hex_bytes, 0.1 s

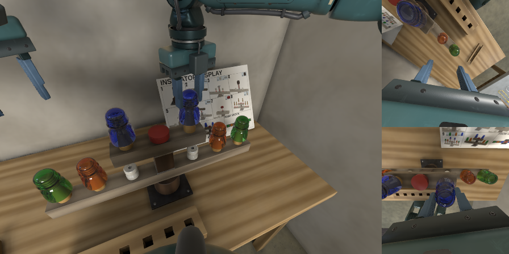R -4 207 351, 1 100 0, 81 -1 58, 45. L -300 152 254, 0 100 0, -60 0 -80, 59. Base. Head 0 40. Camera 534, 0 64 77, 100 0 0

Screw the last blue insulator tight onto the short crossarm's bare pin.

80080180080B7FFA7FAB4800800800800800800775800800800800800
